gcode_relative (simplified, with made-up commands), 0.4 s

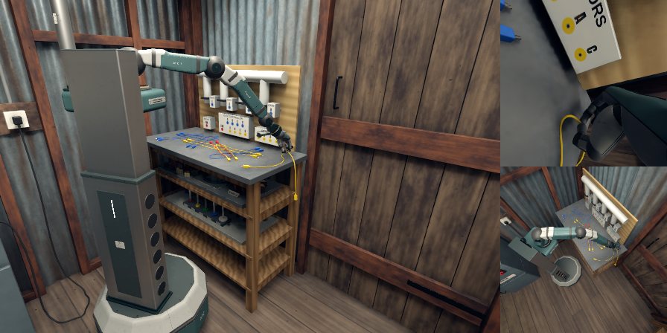R 491 -597 870, -17 -39 -91, 91 -42 1, 0, tips 18 35 106, 19 50 107, 6 43 69. Base. Camera -915 -795 1325, 90 26 -35, 29 -96 1

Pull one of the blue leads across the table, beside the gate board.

G91 G1 X1.6 Y-0.6 Z-3.5 A0.0 B0.0 C0.0 S0.1
